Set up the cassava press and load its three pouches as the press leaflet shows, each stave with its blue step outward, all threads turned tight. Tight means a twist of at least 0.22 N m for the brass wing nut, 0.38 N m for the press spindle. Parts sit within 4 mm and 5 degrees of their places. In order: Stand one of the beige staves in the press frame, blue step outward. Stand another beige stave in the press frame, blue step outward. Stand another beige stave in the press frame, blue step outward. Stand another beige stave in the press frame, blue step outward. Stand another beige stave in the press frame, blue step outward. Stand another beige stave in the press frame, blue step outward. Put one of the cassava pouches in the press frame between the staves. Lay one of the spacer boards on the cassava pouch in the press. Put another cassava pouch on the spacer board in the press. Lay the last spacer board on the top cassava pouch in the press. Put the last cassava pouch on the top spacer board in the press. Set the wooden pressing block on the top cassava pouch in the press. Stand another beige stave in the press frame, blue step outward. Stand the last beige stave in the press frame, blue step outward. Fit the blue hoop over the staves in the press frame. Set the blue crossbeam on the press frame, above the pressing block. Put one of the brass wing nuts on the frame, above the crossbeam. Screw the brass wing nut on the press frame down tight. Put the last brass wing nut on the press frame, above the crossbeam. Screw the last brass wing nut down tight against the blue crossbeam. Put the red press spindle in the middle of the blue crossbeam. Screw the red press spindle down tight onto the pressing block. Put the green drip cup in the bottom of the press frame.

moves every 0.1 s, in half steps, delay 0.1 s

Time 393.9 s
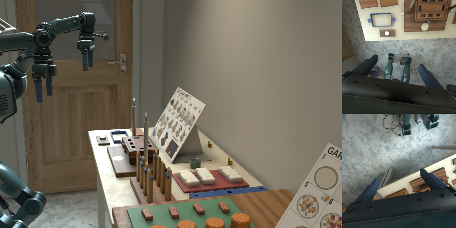C515 R387581607500600500499500600110e323537568 L408567699500600500500500400110e349530742

hold
L498506511500496500500
L496516529500490500500e499506539
L495526554500482500500
L494536574500474500500e492514578
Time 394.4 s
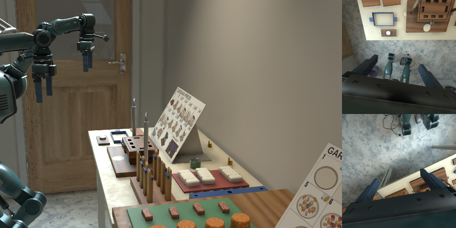C515 R387581607500600500499500600110e323537568 L408569702500600500504500400110e349530745

L491540588500470500500e485518587
L490544593500470500500e486526591
L490546593500468500500e484530588
L490546593500468500500e479532581
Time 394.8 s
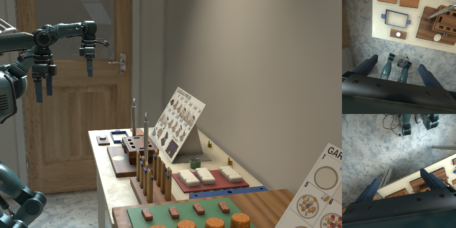C515 R387581607500600500499500600110e323537568 L406578721500600500526500403110e346534762

L490546593500468500500e480538578
L489544592501468502500e479542574
L490546593501468502500e480550571
L490546593501468502500
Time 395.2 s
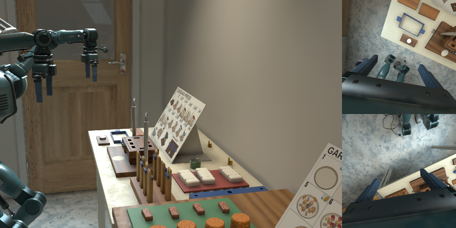C515 R387581607500600500499500600110e323537568 L404588742500600500550500413110e341544783

L489546592500468500500
L489544592500470500500e471552558
L489544589500470500500
L492542585501472502500
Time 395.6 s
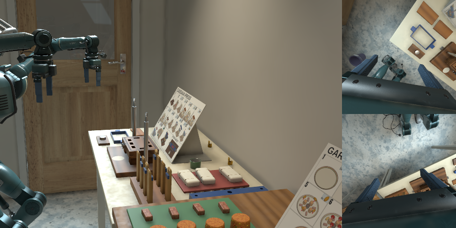C515 R387581607500600500499500600110e323538568 L401598762500600499568499427110e335555795

L492532568501478502500
L495522547500484500500e487532523
L498512526502490499500e494526516
hold
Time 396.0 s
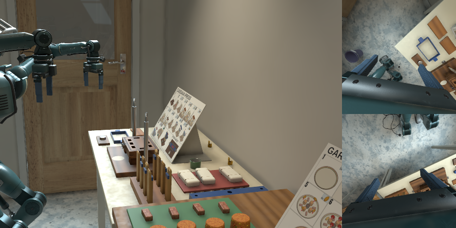C515 R387581607500600500499500600110e323537568 L400603772500600500577500436110e331561800

hold
L500500500
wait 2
R499500498500502500500
R497500492500506500500
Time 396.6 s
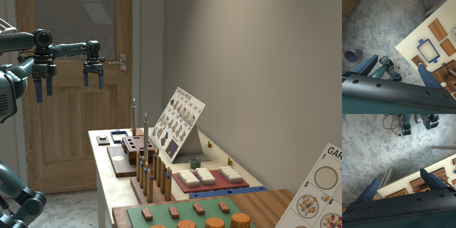C515 R387581607500600500500500600110e323537568 L400603773500600500577500436110e331562800

R497500485501512497500
R497500478501518497500
R493500471501522497500
R490500463501528497500e471504488
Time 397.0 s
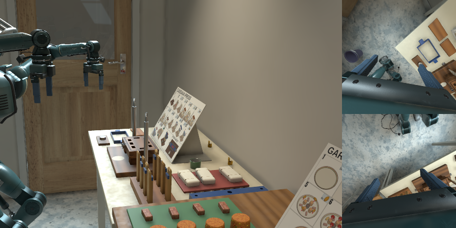C515 R387581603501600500510500600110e320539566 L400603773500600500577500436110e331562800

R488502457502534496500e465504487
R486502454502540496500e463508484
R483506449505544497500e461514478
R481510446507548496500e457520476
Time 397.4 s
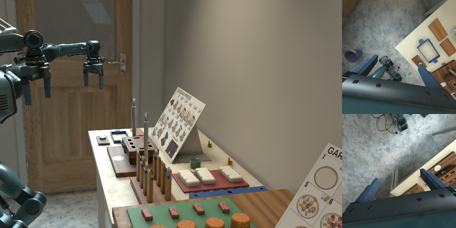C515 R384581594504600501535498594110e313540562 L400603773500600500577500436110e331562800

R478514445508552497500e456524477
R475520445508554497500e456528477
R473524446511558498500e455532475
R474530450514560500500
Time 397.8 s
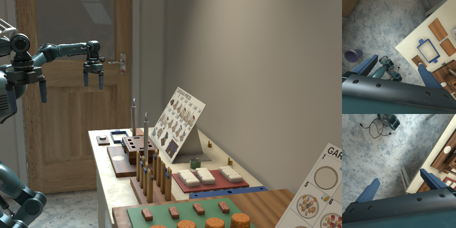C515 R379584582508600505567491573110e303547557 L400603773500600500577500436110e331562800

R475538454516560502500
R476544461517560503500
R477550469519560504500e468554473
R482554481522560507500e475560473
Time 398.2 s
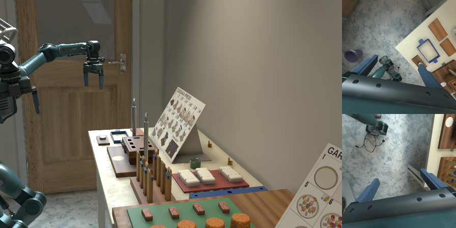C515 R375591573511599512590485541110e297554552 L400603773500600500577500436110e331562800

R486560490523558509500e483564475
R491562501522556512500e490564478
R496562515522554514500e498564479
R501562526523550516500e509564482
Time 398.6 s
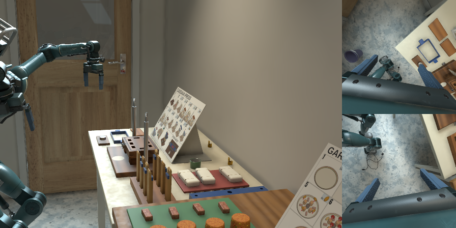C515 R372603571513597523599488497110e292567547 L400603773500600500577500436110e331562800

R504560536522548519500e515564483
R508556545521544520500e524560486
R514550553516540521500e533556488
R514546560513538523500e541550490
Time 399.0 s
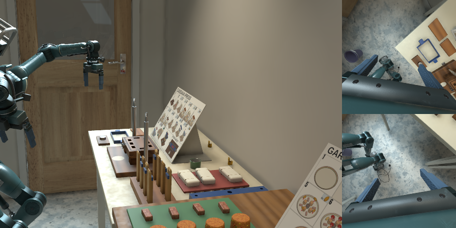C515 R372616577510593534592504462110e295580543 L400603772500600500577500436110e331562800

R514540565510536522500e546538493
R514534568507532522500e547530495
R511530567504530521500
R508524567500530522500
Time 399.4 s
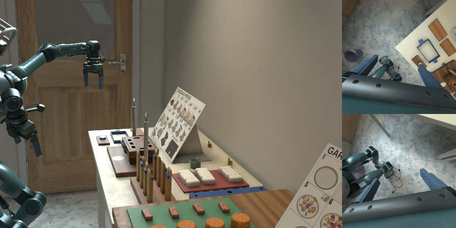C515 R376626592504592539576523439110e307590542 L400603773500600500577500436110e331562800

R506522563496528519500e555508504 Le500502500
R504518557493528519500e552496506
R502516557488530518500e554484509 Le500498500
R500516550487528516500e554482512
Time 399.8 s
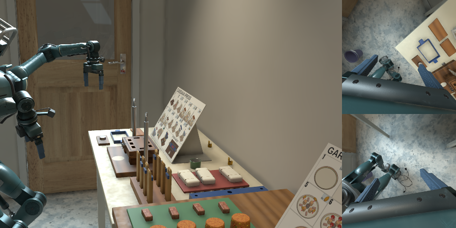C515 R377630605499593536558530424110e318590543 L400603772500600500577500436110e331562800

R498512537486526512500e544478512 Le499498498
R496510529483526511500e539470512
R494508523482526509500e534470511
R497508517483526507500e529470512
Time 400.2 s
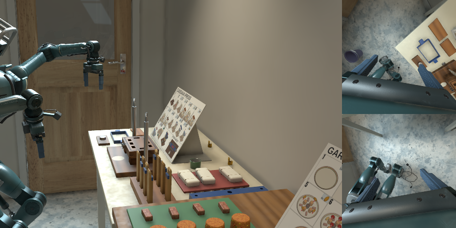C515 R376633612496597526539525412110e327585546 L400603773500600500577500436110e331562800

R495508511483526504500e526470514
R496506505482524502500e519464511
R496504501484522501500
R496502498486520500500e512468511
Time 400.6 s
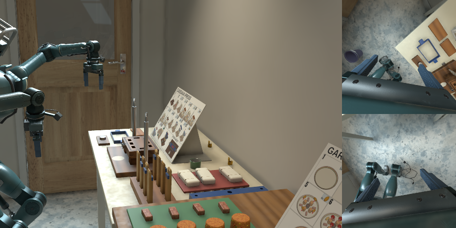C515 R376634615497599514522514403110e331578548 L400603772500600500577500436110e331561800

R497502495486520500500
R498502494487518499500e507470510
R498502494490516499500
R498500494492514498500e503478508
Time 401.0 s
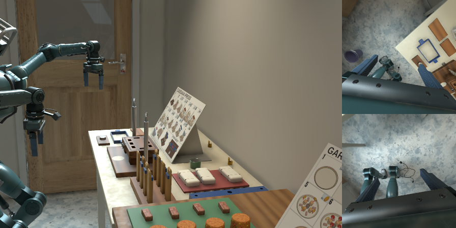C515 R375635614499600506510506401110e333574550 L400603773500600500577500436110e331561800

R498500494493510500500
R499500496494506499500
R501500497497504499500
R499500498
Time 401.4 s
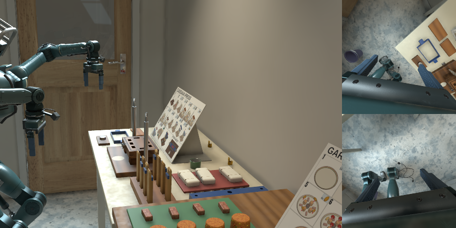C515 R375635613500600500502500400110e333571551 L400603773500600500577500436110e331561800

hold
hold
hold
R500496500e499490503 L500496500
R500484500e499478503 L500484500e500486500
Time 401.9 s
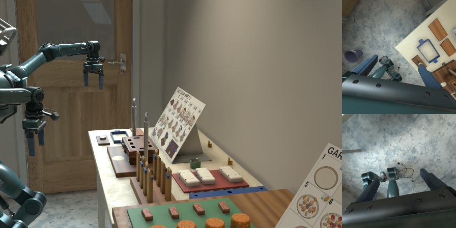C515 R375634613500600500501500400110e333570551 L400603773500600500577500436110e331561800

R501466502e500466500 L500466500e500470500
R500454500e500458500 L500454500e500458500
R500452500e500454500 L500452500e500454500
R500458500e500456500 L500458500e500456500
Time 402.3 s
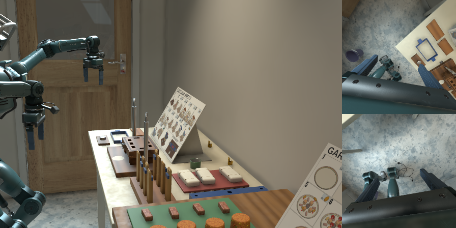C515 R375627613500600500501500400110e333565551 L400595773500600500577500436110e331556800

R500470500e503464501 L500470500e499464503
hold
hold
hold
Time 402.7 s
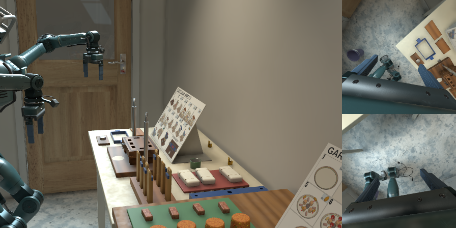C515 R375622613500600500501500400110e333558551 L400591773500600500577500436110e331549800

hold
hold
B501499500
B506496503
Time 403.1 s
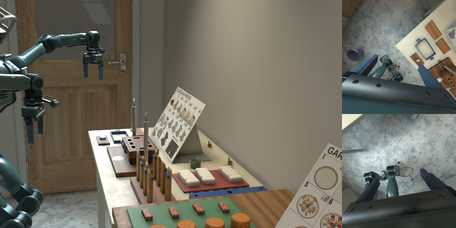C515 R375622613500600500501500400110e333558551 L400590773500600500577500436110e331549800

B514492507
B523486512
B532480516
B539475519
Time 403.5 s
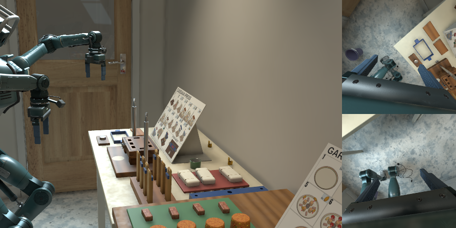C515 R385622610500600500504500400110e346558547 L406590771500600500579500439110e336549796

B546472523
L502500499 B552469526
B556467528
B559464529
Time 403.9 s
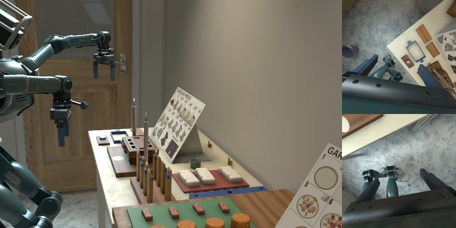C515 R411622605500600500512500401110e376558539 L420590766500600500583500445110e349549787

B560464529
B560464530
B559465529
B556467528
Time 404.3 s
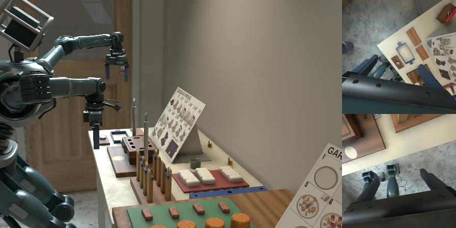C515 R439622601500600500519500402110e404558534 L435590763500600500587500451110e361549779

B552469525
B546472523
B539476520
B532480516
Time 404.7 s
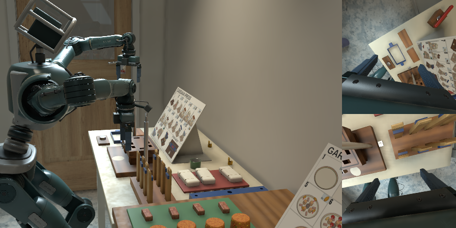C515 R468622600500600500527500404110e443558530 L451590761500600500591500458110e378549770

B524485512
B515491507
hold
hold
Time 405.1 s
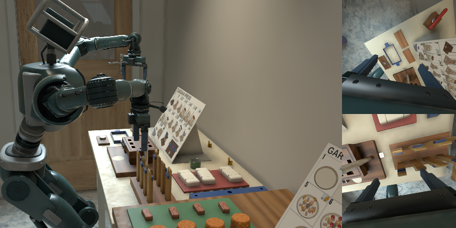C515 R477622600500600500529500404110e454558529 L457590760500600500592500460110e383549768

hold
hold
hold
hold
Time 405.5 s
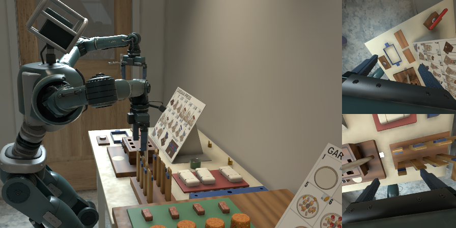C515 R476622600500600500529500404110e453558529 L456590760500600500592500460110e382549768

hold
R498500497500500500460
R494500492500502500460
R496500493500502500460e494512492
R498500497500500500460
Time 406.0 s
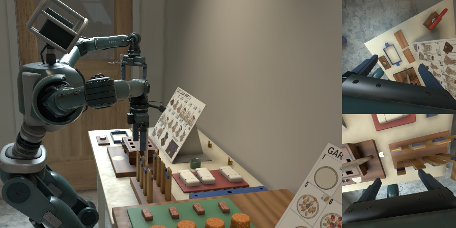C515 R476622599500600500528500404092e452559528 L456590760500600500592500460110e382549768

R500500500500500500460
R500500500500500500460
hold
hold
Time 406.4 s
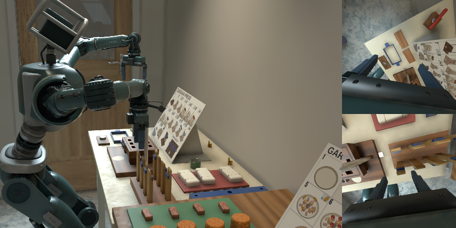C515 R476622599500600500528500404056e452559528 L456590760500600500592500460110e382549768

hold
hold
hold
R499516496500502500500
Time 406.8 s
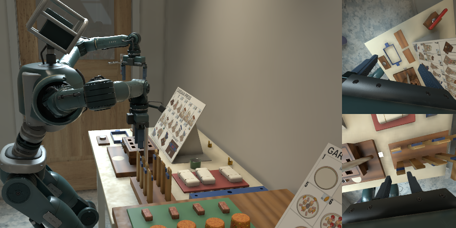C515 R476622599500600500528500404043e452559528 L456590760500600500592500460110e382549768

R499534491
R499544491500502500500e503530493
R499542496e505528497
R499536498
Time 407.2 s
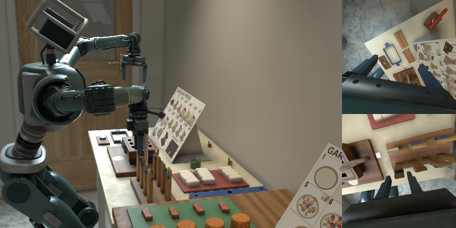C515 R476630597500600500527500404043e453564527 L456590760500600500592500460110e382549768

R500528500500500500477
R501516502
hold
R500502500
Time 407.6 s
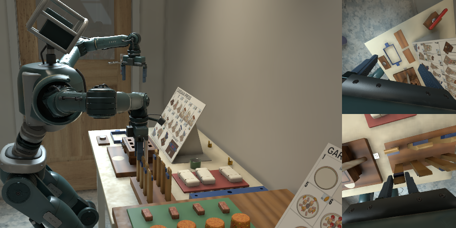C515 R476634597500600500527500404028e454565527 L456590760500600500592500460110e382549768

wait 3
R500500500500500500490
hold
hold
R500480500
R496460505500496500500
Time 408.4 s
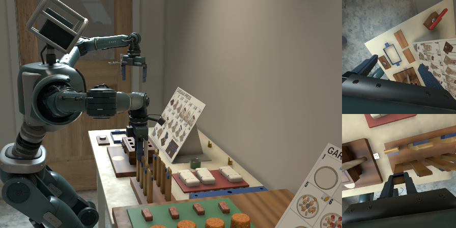C515 R476634597500600500527500404028e454565527 L456590760500600500592500460110e382549768

R485450532500482500500
R471452560500466500500
R464454579498456501500
R466458585500452500500e548442576
